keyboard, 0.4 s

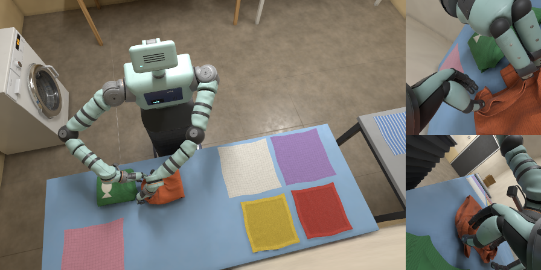R -317 1307 343, 28 96 -9, 95 -27 14, 24, tips 13 21 104, 18 58 105, 3 58 106. L -293 1308 242, 12 99 -11, 90 -6 43, 25, tips 13 -21 104, 18 -58 105, 3 -58 105. Base. Camera 2147, 0 90 43, 100 0 0

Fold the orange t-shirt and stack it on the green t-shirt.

R> a5 r34 s1 k1 j6 z6 thumb 0 -2 0 index 0 2 0 middle 0 3 0 L> a6 r33 s1 j2 z7 thumb 0 4 0 index 0 -3 0 middle 0 -3 0
